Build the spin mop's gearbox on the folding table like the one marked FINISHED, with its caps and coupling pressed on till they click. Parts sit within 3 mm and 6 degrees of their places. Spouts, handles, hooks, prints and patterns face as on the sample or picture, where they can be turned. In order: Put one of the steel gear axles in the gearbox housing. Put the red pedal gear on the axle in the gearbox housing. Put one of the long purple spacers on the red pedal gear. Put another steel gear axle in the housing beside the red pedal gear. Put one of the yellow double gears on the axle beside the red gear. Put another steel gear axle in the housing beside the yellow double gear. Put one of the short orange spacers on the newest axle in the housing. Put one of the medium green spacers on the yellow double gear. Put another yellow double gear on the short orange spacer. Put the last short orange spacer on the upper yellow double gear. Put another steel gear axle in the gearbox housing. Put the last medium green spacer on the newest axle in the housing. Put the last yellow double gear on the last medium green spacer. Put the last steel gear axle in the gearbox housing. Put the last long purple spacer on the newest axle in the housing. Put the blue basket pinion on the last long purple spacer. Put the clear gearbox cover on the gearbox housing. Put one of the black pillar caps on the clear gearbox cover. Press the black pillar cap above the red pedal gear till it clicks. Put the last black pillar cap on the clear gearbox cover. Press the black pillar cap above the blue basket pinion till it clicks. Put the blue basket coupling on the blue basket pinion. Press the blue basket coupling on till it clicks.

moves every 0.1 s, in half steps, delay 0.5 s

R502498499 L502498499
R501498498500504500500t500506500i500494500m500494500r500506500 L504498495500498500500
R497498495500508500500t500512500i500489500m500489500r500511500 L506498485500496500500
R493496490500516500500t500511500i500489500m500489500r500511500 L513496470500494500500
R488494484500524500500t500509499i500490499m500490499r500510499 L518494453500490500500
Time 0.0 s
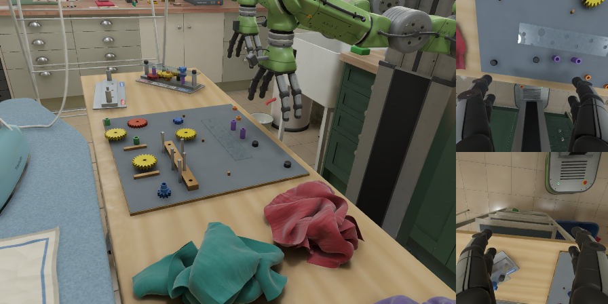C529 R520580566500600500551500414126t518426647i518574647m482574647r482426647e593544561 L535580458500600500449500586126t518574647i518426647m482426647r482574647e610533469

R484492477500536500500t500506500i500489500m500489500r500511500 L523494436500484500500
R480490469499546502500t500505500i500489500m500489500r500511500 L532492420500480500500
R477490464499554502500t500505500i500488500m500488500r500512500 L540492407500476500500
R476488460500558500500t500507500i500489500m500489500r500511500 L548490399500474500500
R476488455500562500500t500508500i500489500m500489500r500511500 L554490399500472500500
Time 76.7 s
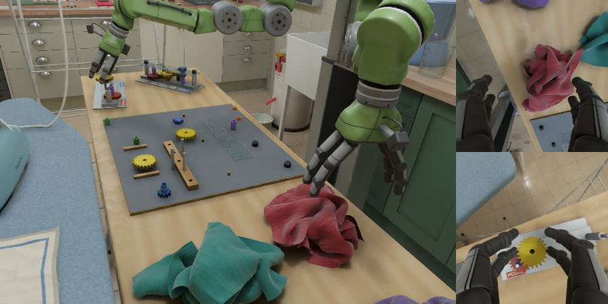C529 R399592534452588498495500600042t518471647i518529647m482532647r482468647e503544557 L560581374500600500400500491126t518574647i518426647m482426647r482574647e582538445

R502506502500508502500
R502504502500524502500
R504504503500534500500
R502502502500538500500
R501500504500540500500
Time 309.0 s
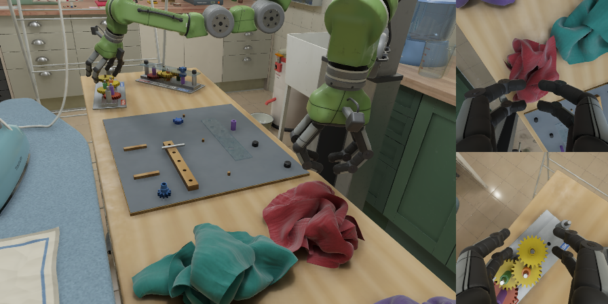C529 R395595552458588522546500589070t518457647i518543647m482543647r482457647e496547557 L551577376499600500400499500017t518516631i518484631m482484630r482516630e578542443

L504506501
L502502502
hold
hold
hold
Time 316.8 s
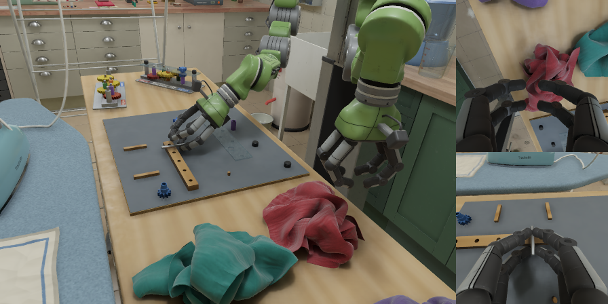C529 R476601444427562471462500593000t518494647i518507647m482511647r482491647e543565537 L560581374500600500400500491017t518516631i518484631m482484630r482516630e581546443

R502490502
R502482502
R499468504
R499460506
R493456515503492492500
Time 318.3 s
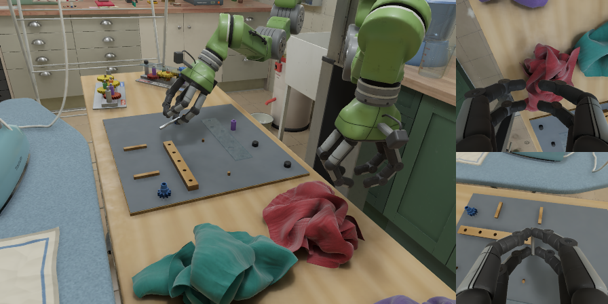C529 R470587456455582465438499579000t518493646i518506646m482511646r482491646e534557542 L560581374500600500400500491017t518516631i518484631m482484630r482516630e581546443

R469498541546452479500
R473500540547452484500
R478502537548454490500
R482508534547454496500
R484512534547454500500
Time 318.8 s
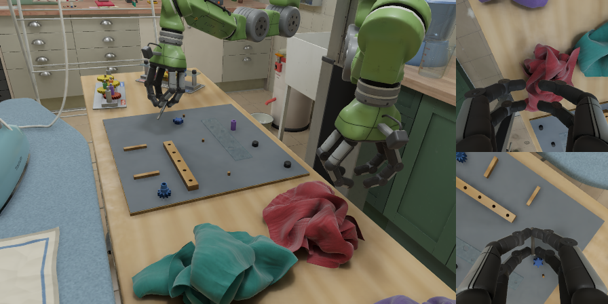C529 R460585470494599489409499540000t518493646i518506646m482511646r482491646e516540532 L559581374500600500400500491017t518516631i518484631m482484630r482516630e581546443

R490516533544456501500
R495518530540460505500
R498522526535464508500
R498522524529470509500e520544487
R501526520523476508500e519546495 Le499500496
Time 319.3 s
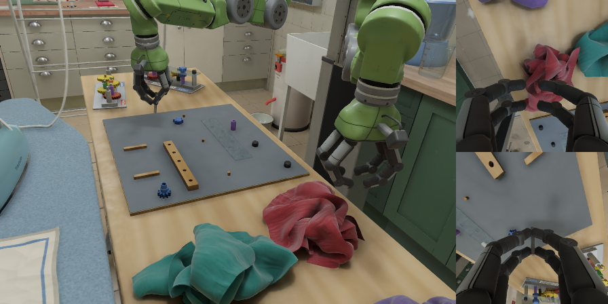C529 R454587480501596527400500503000t518493646i518506646m482511646r482491646e506529519 L560581374500600500400500491017t518516631i518484631m482484630r482516630e582546443

R503526519517482505500
R502520511510490504500
R501514506504496503500
R501508504
hold
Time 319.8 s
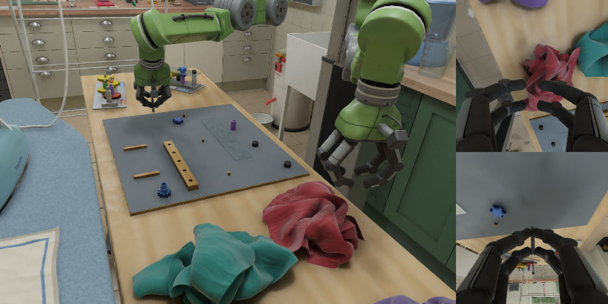C529 R452592487484583554404500471000t518493646i518506646m482511646r482491646e510537514 L560581374500600500400500491017t518516631i518484631m482484630r482516630e582546443

hold
R504504503
R504510503
R503510505
R501506504
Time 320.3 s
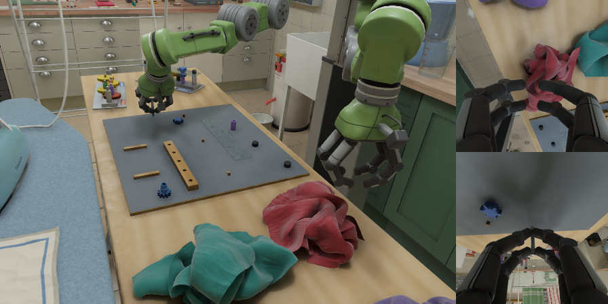C529 R452596488478578558407500464000t518493646i518506646m482511646r482491646e511541514 L560581374500600500400500491017t518516631i518484631m482484630r482516630e581546443

Rt500499500i500501500m500498499r500501499
R502500502t500493501i500507501m500503500r500495500
Rt500489501i500512501m500507500r500491500
Rm500507501r500490501
Rt500494500r500493500
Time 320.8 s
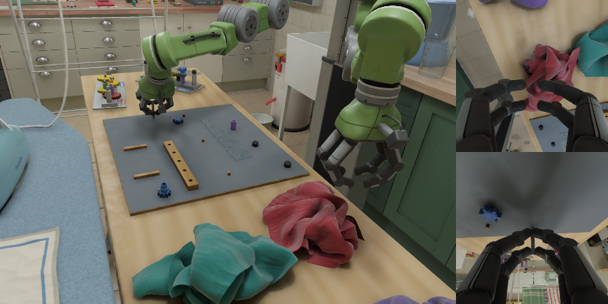C529 R452598489478578558407500464000t518493646i518506646m482511646r482491646e512542514 L560581374500600500400500491017t518516631i518484631m482484630r482516630e581546443

Rt500498500r500497500
Rm500501500
hold
hold
hold
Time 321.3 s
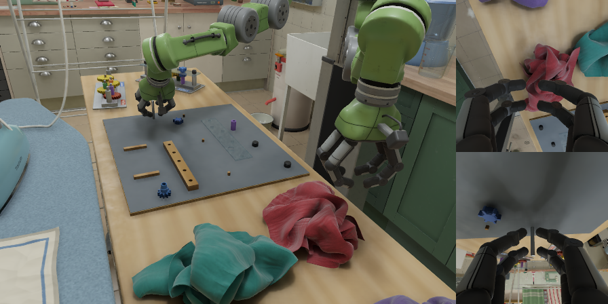C529 R452599488478578558407500464019t518483647i518517647m482517647r482483647e512542514 L560581374500600500400500491017t518516631i518484631m482484630r482516630e581546443

hold
hold
hold
hold
hold
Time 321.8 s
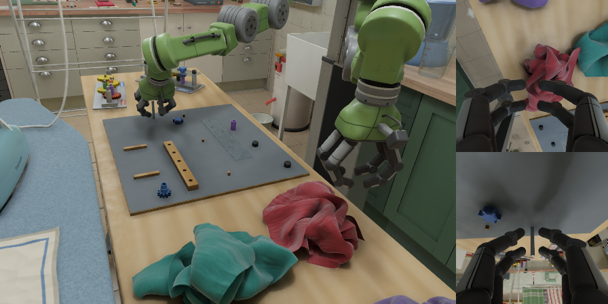C529 R452599488478578558407500464021t518481647i518519647m482519647r482481647e512542514 L560581374500600500400500491017t518516631i518484631m482484630r482516630e581546443

hold
hold
hold
hold
hold
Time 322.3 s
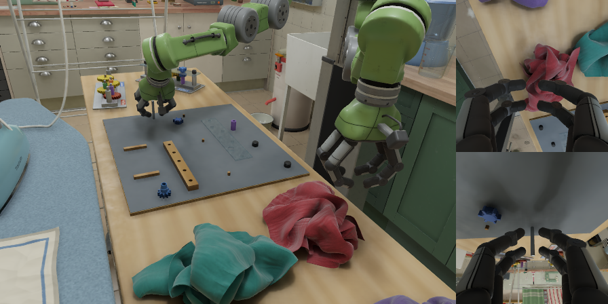C529 R452599488478578558407500464021t518481647i518519647m482519647r482481647e512542514 L560581374500600500400500491017t518516631i518484631m482484630r482516630e581546443

R501490504
R501480504
R501468504
R502464502
R502468502494504499500
R500478502487508496500
R497486504477516492500
R497490506469522491500
R495490505459526489500
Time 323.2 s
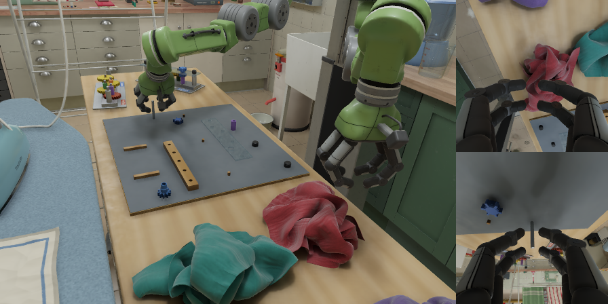C529 R452593488478579558407500464021t518481647i518519647m482519647r482481647e512539515 L560581374500600500400500491017t518516631i518484631m482484630r482516630e581546443

R495488505451530490500
R495486507446532493500
R494488509446532495500e499522565
R494488509446534497500e507534566
R496490512445534501500e517542568
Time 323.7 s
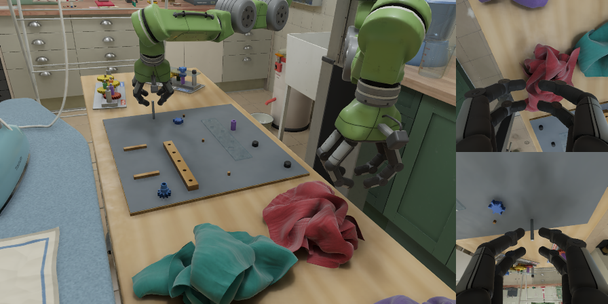C529 R451590488492593537402499481021t518481647i518519647m482519647r482481647e509535521 L559581374500600500400500491017t518516631i518484631m482484630r482516630e581546443

R498490512446532505500
R498492512450532508500
R500494512454530509500
R500496510460526510500
R501496508466522511500
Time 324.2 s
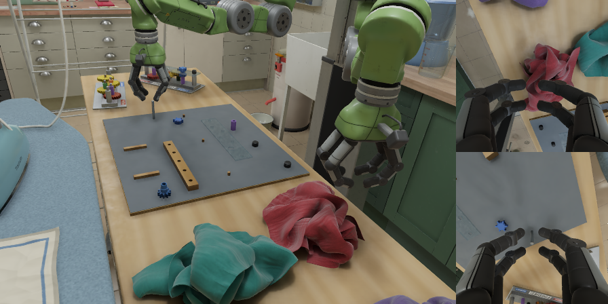C529 R450587488498599490401499512021t518481647i518519647m482519647r482481647e510542538 L560581374500600500400500491017t518516631i518484631m482484630r482516630e581546443

R501498508472518510500
R503498509476514508500
R501498506483512507500
R501500504489508506500
R501500504491504503500
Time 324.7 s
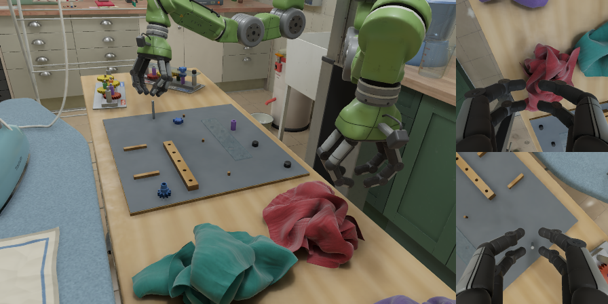C529 R449585489485590459406500534021t518481647i518519647m482519647r482481647e522554552 L560581374500600500400500491017t518516631i518484631m482484630r482516630e581546443

R501500504496502501500
hold
hold
R502498502
Re504488501
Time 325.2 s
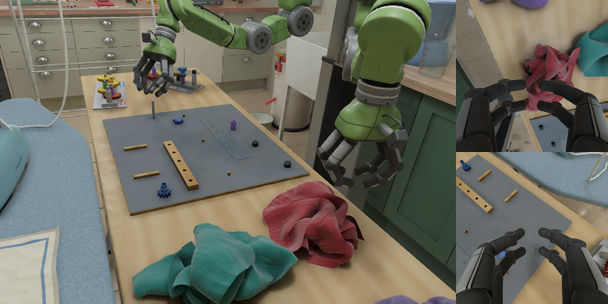C529 R449585490476582448409500542021t518481647i518519647m482519647r482481647e528560558 L560581374500600500400500491017t518516631i518484631m482484630r482516630e581546443

R502506502
R502514502
R501524504
R502522502
R502522502
R502520502
